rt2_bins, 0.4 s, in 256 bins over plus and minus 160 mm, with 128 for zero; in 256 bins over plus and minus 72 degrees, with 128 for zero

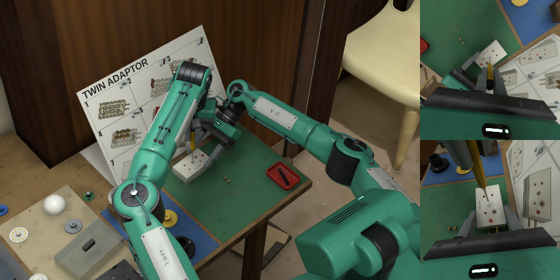R 758 -22 30, -27 74 -62, 94 35 0, 57. L 748 4 137, 1 0 -100, 51 86 1, 13. Camera -382 518 1493, 60 -30 -74, -43 -90 2

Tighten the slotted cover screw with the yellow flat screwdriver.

0 128 128 128 128 128 128 145 127 128 131 128 128 195 255
